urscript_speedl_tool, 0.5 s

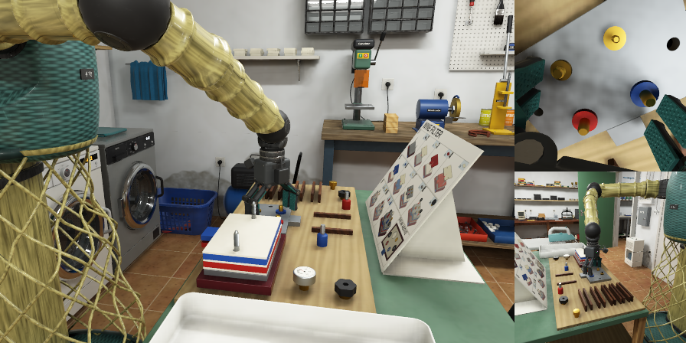R 37 368 912, 0 100 0, 81 0 58, 112. Base. Camera 1266, 0 27 96, 100 0 0

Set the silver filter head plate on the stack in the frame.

speedl(in_tool([-0.001, 0.000, 0.001, 0.00, 0.00, 0.00]), a=5)
rq_move(73)
set_base([0.000, 0.000, 0.000])
